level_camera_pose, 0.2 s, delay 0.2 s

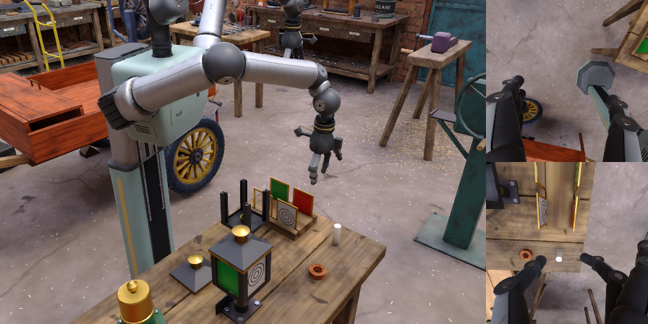R 231 648 1067, 1 100 1, 55 -1 84, 54, tips 0 -43 145, 23 102 129, 0 29 147, -23 102 129. L 185 474 1581, 0 100 0, -43 0 -90, 126, tips 0 76 145, 23 -74 147, 0 -74 147, -23 -74 147. Base. Camera 870, 0 50 87, 100 1 0
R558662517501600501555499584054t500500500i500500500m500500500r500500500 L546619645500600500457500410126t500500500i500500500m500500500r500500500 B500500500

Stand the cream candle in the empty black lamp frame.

R561669511501600502559497581036t500510499m500491498
